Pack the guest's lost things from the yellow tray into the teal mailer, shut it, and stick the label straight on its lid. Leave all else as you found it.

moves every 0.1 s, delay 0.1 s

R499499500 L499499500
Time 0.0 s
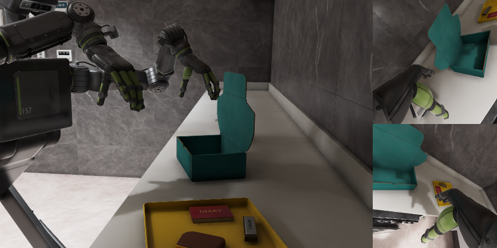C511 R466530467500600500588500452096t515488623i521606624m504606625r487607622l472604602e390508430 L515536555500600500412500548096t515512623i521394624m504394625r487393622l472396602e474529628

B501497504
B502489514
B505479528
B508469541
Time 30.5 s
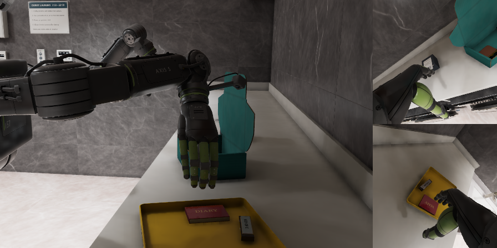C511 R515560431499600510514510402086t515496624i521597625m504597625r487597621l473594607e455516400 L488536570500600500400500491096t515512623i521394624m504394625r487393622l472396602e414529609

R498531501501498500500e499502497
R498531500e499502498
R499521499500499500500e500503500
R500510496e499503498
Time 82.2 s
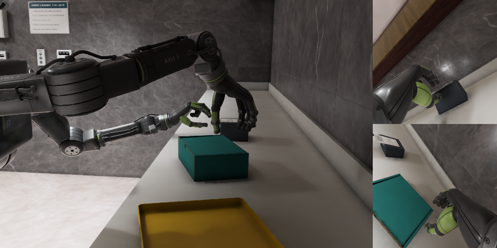C511 R532545477499600509587497549057t515511625i521583626m504583625r488584622l472586609e458516409 L528563590594534493466594502022t515472624i524435626m506435625r490460566l479461560e401583587

L514498497
hold
hold
L499499500
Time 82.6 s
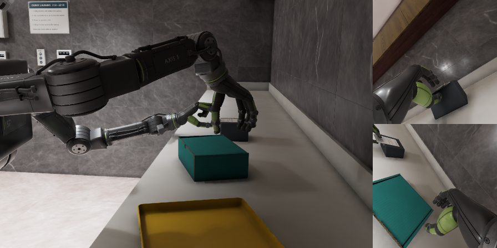C511 R532545476499600509587497549057t515511625i521583626m504583625r488584622l472586609e458516409 L532562589594534493466594502022t515472624i524435626m506435625r490460566l479461560e405582586

Lt500495500i500506500m500505500
hold
Lt500495500i500506499m500505500
Lt500496500i500506499m500505500
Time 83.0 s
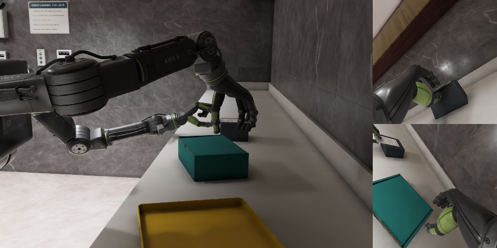C511 R532545476499600509587497549057t515511625i521583626m504583625r488584622l472586609e458516409 L532563590594534493466594502012t515467624i524441625m506440625r490460566l479461560e405582586

Lt500496500i500505500m500505500
Lt500496500i500504500m500505500
Lt500496500i500505500m500505500
Lt500496500m500505500
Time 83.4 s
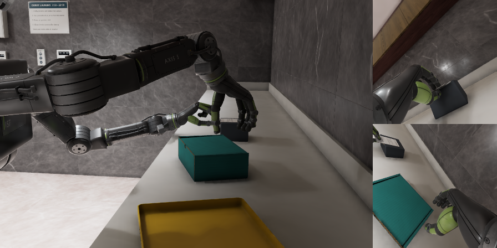C511 R532545476499600509587497549057t515511625i521583626m504583625r488584622l472586609e458516409 L532563590594534493466594502002t515462624i524446626m506446626r490460566l479461560e405582586

Lt500496500i500500499m500501500
L499499499t500499499i499502499m500502499
Lt501494498i499505499m499504498r500500499l500500499
Lt501489496i498508498m499507496r500500497l500500497
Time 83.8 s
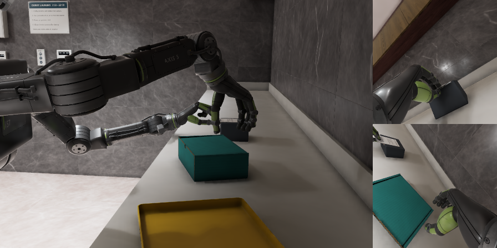C511 R532545477499600509587497549057t515511625i521583626m504583625r488584622l472586609e458516409 L532563590594534493466594502000t515462624i524447625m507446626r490460566l479461560e405582586

Lt502486495i498508497m499508496l501500497
Lr500500497
Rt500510499i500490499m500489500r500489500l500489500 L498496499r500500497l501499498
Rt500503499i500499499m500499500r500494500l500494500 L497490499t501487495l500500498
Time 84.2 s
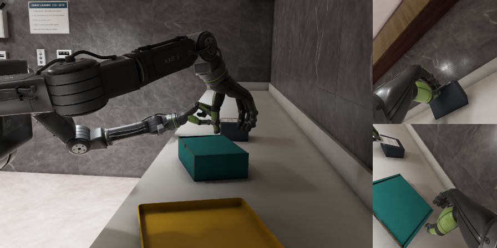C511 R532545476499600509587497549052t515513625i521580626m504580625r488581622l472583610e458516409 L532562589594534493466594502000t515460624i524448625m506448625r490460562l479460556e405582586

Rt500502500i500497500m500497500l500498500 L496482500r500500497l500500498
Rt500510500i500489500m500488500r500489499l500490500 L494475500t501489496l500500498
Ri500488500m500488500r500487499 L493468499r500499497l500499498
Rt500511500i500488500m500488500r500487500l500490499 L492462498
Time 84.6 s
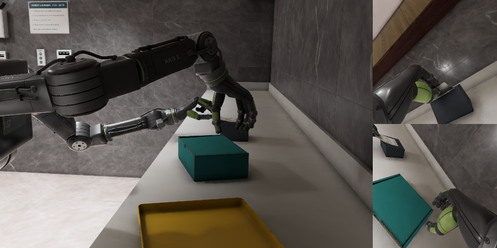C511 R532545477499600509587497549035t515521624i521571625m504571626r488571622l472573610e458516409 L530555590594535493466594502000t515459623i523448625m506448625r490460559l479460554e403577593

Rt500510500i500489500m500489500r500490500l500492500 L491464489501499500500r500499498l500499498
Rt500510500i500495500m500495500r500495500 L490474473501498500500
Rt500503500i500495500m500495500r500496500l500495500 L490485458500497500500e501496503
Rt500503500l500496500 L491493451500496500500r499499499l500499499e506503495
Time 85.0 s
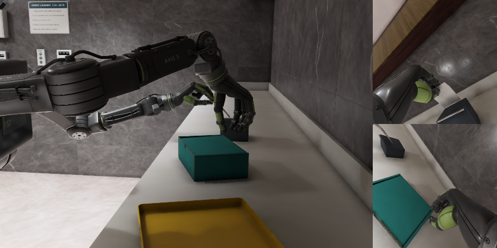C511 R532545477499600509587497549011t515534624i521560626m504560626r488560622l472563610e458516409 L526542580594535496465594502000t515459623i523448625m506448625r490459557l478459552e402570599

Rt500503499i500497499m500498499 L492497449500495499500e510509487
Rt500502500i500499500m500499500 L492498448500496499500e514513481
R499499499 L492498448500496500500r500498499
L492498449500496500500
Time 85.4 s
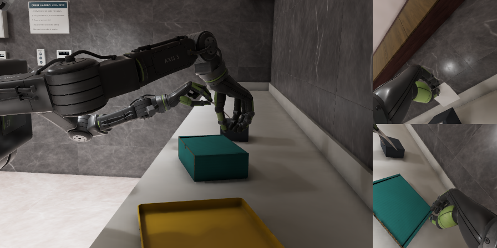C511 R532545476499600509587497549008t515535624i521558626m504558626r488558622l472560610e458516409 L523542558594534502466594499000t515459623i523448625m506448625r490458556l478458551e408575592

L491498449500496500500
L491499448500496500500e519514466
L492498449500496500500e520513463
L492498449500496500500e519513459
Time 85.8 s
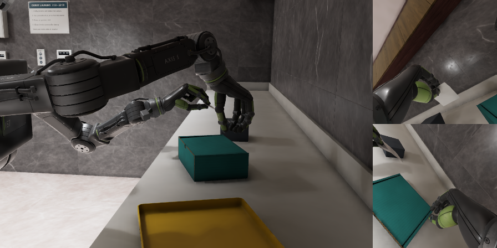C511 R532545476499600509587497549008t515535624i521558626m504558626r488558622l472560610e458516409 L520541539594534508466594497000t515459623i523448625m506448625r490457555l478458551e415582578

L492499449500495500500e517511456
L492498449500495500500
L492499449500496500500e516502459
L492500449501496500500e518496464
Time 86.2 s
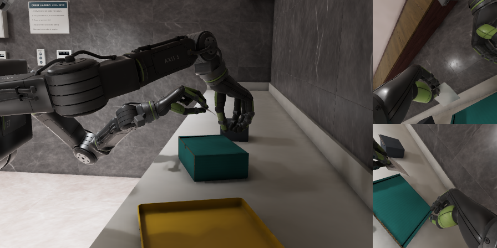C511 R532545476499600509587497549008t515535624i521558626m504558626r488558622l472560610e458516409 L517541517593535514466594494000t515459623i523448625m506448625r490457555l478458551e423585559

L492499455501496500500e515496465
L493499464500497500500
L495498476
L498499488
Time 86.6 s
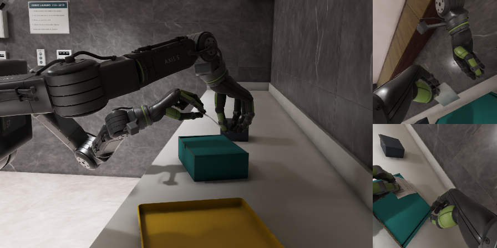C511 R532545476499600509587497549008t515535624i521558626m504558626r488558622l472560610e458516409 L515541499592534519466594493000t515459623i523448625m506448625r490457555l478458551e427584545

hold
hold
L499499501
Lt500490496i498507497
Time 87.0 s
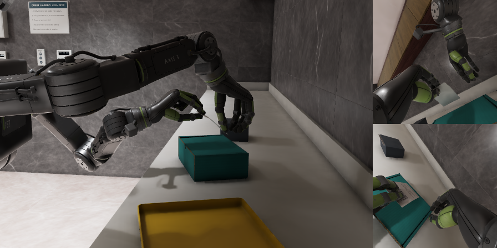C511 R532545476499600509587497549008t515535624i521558626m504558626r488558622l472560610e458516409 L515541497592534519466594493000t515459623i523448625m506448625r490457555l478458551e427584545

hold
L499499501500499500500
hold
hold
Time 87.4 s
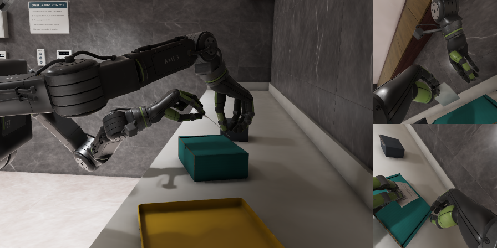C511 R532545476499600509587496549008t515535624i521558626m504558626r488558622l472560610e458516409 L515541497592534520466594493000t514459623i523449625m506448625r490457555l478458551e427584544

R499498501
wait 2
R499499501
R498501502501500500500 L499499500499500500500
R495512509503504500500 L500501501497500499500
R493523516505508500500 L501504501496499499500
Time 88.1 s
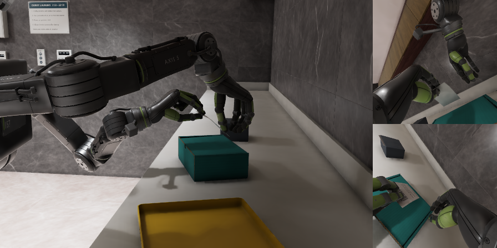C511 R532547478499599511588496547008t515535624i521558626m504558626r488558622l472560610e458517408 L515542497592534519467594491000t514459623i523449625m506448625r490457555l478458551e427585544

R492527519505509500500 L502506501496499499500
R493526516504508500500 L502507501496500499500
R495521510e501508501 L501507501
R498515504e500504500 L499508501499500500500
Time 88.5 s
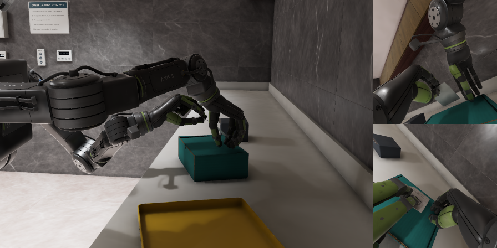C511 R530558484501599517592493537007t515535624i521558626m504557625r488558622l472560610e459522408 L516545497592534518468594486000t514459623i523449625m506448625r490457555l478458551e426586543

R499508500 L497511500499499501500
R498507500 L496515500499499503500
Rm500502501 L495515500499500504500
Rt499500500 L494515499499501506500
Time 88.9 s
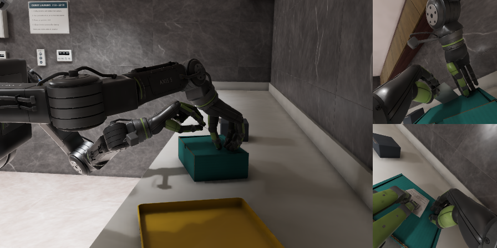C511 R530558484501599517592493537007t515536624i521558626m504557624r488558622l472560610e459522408 L514552497590539518464592485000t514459623i523449625m506448625r490457555l478458551e423588543

L494516499499500508500e496505499
R499506500m500502502 L495515500498500508500
R499499500 L499509500499500506500
R498492504499499501500 L502502501
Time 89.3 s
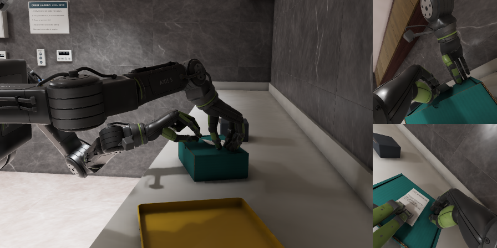C511 R530558484500599516592494538007t515536624i521558626m504558625r488558622l472560610e459522408 L513558496586548517455588484000t514459623i523449625m506448625r490457555l478458551e421590542

R498490522498494499500m499503502 L503499502
R498492539496489498500m500501500 L502498502
R498499542495488498500m500499499 L502498502
R499506533496491498500 Lt500490497m500507496
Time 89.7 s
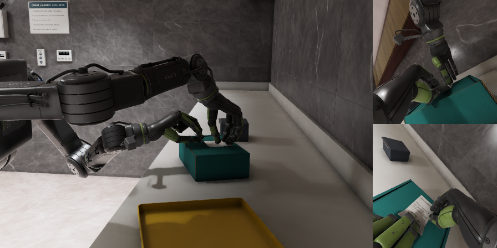C511 R529556497500599512587494549008t515536624i521558626m504559626r488558622l472560610e461521420 L514558497586548517455588484000t514459623i523449625m506448625r490457555l478458551e422589542

R499510517498495498500
R499509505
R499508500t501500500
R499509500t501500500
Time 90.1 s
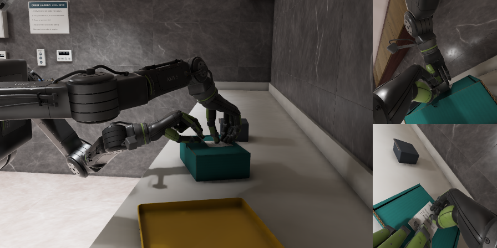C511 R529558501502599510584493553007t514536624i521558626m504558625r488558622l472560610e462522424 L514558497586548518455588484000t514459624i523449625m507448625r490457555l478458551e422589542

Re500502499
hold
hold
Rt502500501
